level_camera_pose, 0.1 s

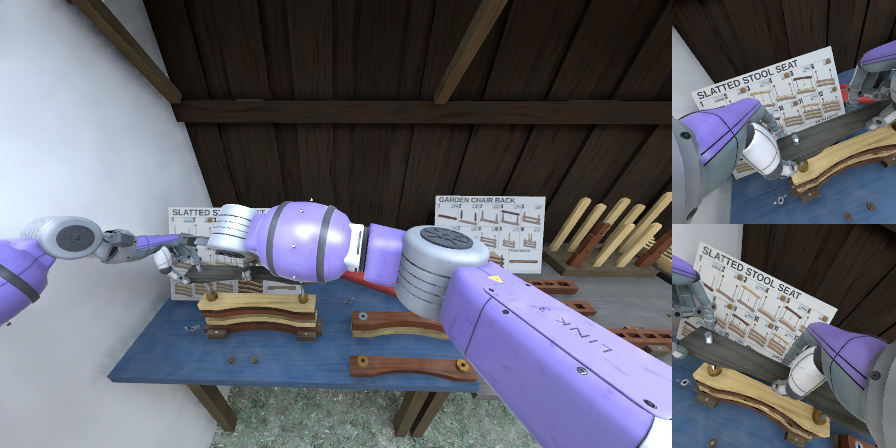R -204 387 390, -21 98 1, 3 0 100, 12, tips 15 28 124, 16 65 125, 7 45 63, -10 42 56. L -345 388 387, 34 94 -1, -3 0 -100, 23, tips 15 -21 124, 16 -72 125, 6 -45 63, -11 -43 55. Base. Head 2 33. Camera 1449, 0 55 84, 100 0 0
R449597347479598501503500600012t500500500i500500500m500500500r500500500 L414597347534594499497500400023t500500500i500500500m500500500r500500500 B500500500 E500500

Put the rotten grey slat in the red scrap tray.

R449590347479598501503500600000t503524492i503477492 L414591347534594499497500400008t501483496i501516496m500501501
